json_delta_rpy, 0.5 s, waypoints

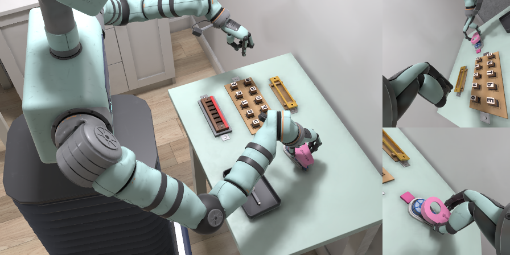R 574 -81 852, 0 0 -100, 98 21 0, 39, tips 13 11 104, 18 63 105, 4 61 105. L 484 255 934, 21 -15 -97, -79 56 -26, 0, tips 18 -37 67, 15 -39 104, 6 -36 63. Base. Camera 206 -812 1959, 5 62 -78, 98 -16 -6

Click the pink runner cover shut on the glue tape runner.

{"right": {"position": {"x": -5.5, "y": 22.0, "z": -2.8}, "rotation": {"roll": 0.4, "pitch": -0.2, "yaw": 0.6}, "grip": 0.30, "thumb": {"thumb_x": 1.2, "thumb_y": 21.5, "thumb_z": -3.9}, "index": {"index_x": -0.6, "index_y": -14.6, "index_z": -3.1}, "middle": {"middle_x": 0.2, "middle_y": -8.1, "middle_z": -2.3}}, "left": {"position": {"x": -0.1, "y": 0.0, "z": 0.1}, "thumb": {"thumb_x": 0.0, "thumb_y": -0.1, "thumb_z": -0.1}, "index": {"index_x": -0.5, "index_y": -0.9, "index_z": 0.5}, "middle": {"middle_x": 0.0, "middle_y": 0.0, "middle_z": -0.1}}, "base": {"forward": -0.1, "left": 0.0, "turn_left": 0.0}}
